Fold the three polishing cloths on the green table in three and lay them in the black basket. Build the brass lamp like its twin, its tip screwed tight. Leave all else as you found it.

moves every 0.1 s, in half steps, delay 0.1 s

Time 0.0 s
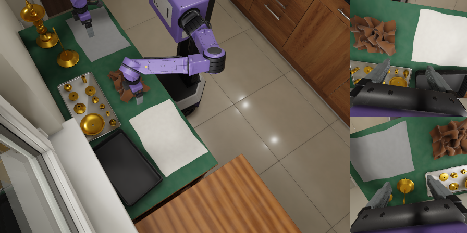C566 R409777494500600500548500412094e431712574 L472787407500600500548500413094e555728416

hold
E509501
E532504
E566507
E601511
E628514
E643516
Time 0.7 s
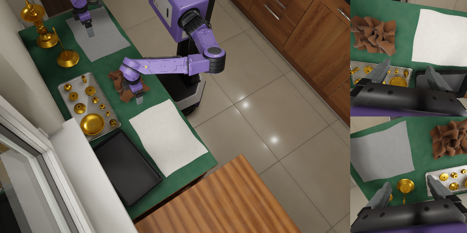C566 R409777494500600500548500412094e431712574 L472787407500600500548500413094e555728416

E642516
E626514
E596510
E558506
hold
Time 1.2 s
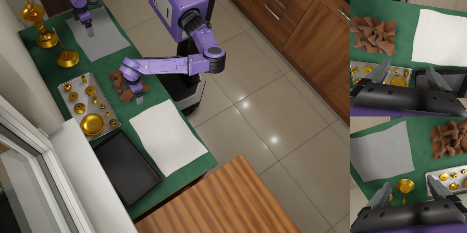C566 R409777494500600500548500412094e431712574 L472787407500600500548500413094e555728416

hold
hold
hold
hold
hold
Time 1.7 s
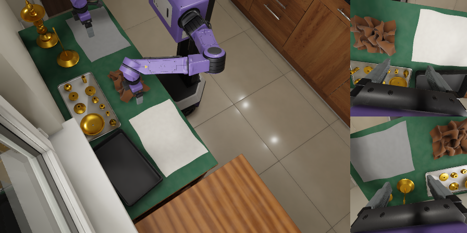C566 R409777494500600500548500412094e431712574 L472787407500600500548500413094e555728416

E498500
E484501
E458503
E424505
E391508
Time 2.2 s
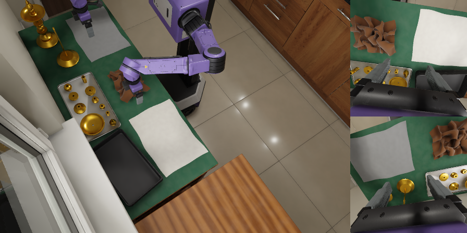C566 R409777494500600500548500412094e431712574 L472787407500600500548500413094e555728416

E364510
E345511
E336512
E338511
E350511
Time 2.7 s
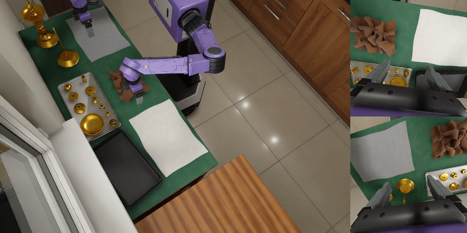C566 R409777494500600500548500412094e431712574 L472787407500600500548500413094e555728416

E372509
E402507
E437504
hold
hold
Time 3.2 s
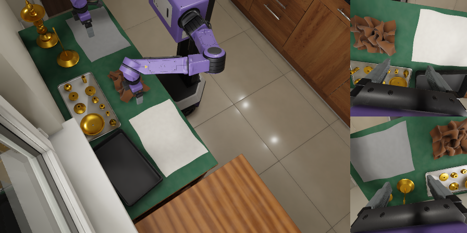C566 R409777494500600500548500412094e431712574 L472787407500600500548500413094e555728416

hold
hold
hold
hold
R500500500500500500497 L500500524500500500497
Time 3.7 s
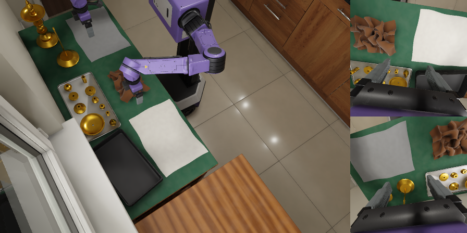C566 R409777494500600500548500412094e431712574 L472787407500600500548500413094e555728416

R498502499500500500491 L499500552500500500491
R496504498 L499502589
R496508500500500500494 L498504610500500500494
R494512499 L497508623e489476510
R494516498500500500493 L495510622500500500493e480474511
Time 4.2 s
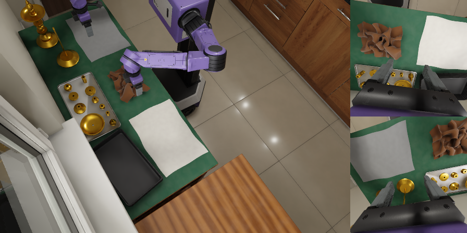C566 R408778493500600500548500412079e430712574 L471787419500600500549500413079e555725417

R494520498 L493514621e470470513
R497524497500500500494 L490516618502500501494e460464517
R496528498 L489518617e452462521
R498530499500500500494 L487520616503500499494e442462523
R496534500 L484522613e434464526
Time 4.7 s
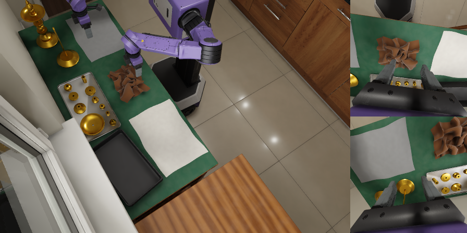C566 R407782493500600500548500412066e429714573 L470790445500600499549499413066e548718421

R496536498500500500494 L480524611502500501494e427464532
R496538498 L476526607e423468537
R498540499500500500494 L474528604502500501494e417472540
R500542500 L472530601e414478543
R498542499498500499494 L468530599502502501494e411482549
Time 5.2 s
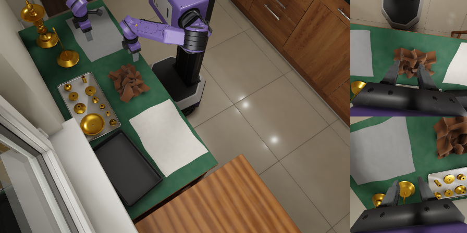C566 R406790493500600501548500412048e427718572 L466796469500600499549499413048e532710428

R498544499 L461532594e410490553
R500546500 L458532593e411496555
R499548502499500502500 L455538589e412504558
R500552500 L454544587e413512560
R500560500 L453552584e412520562
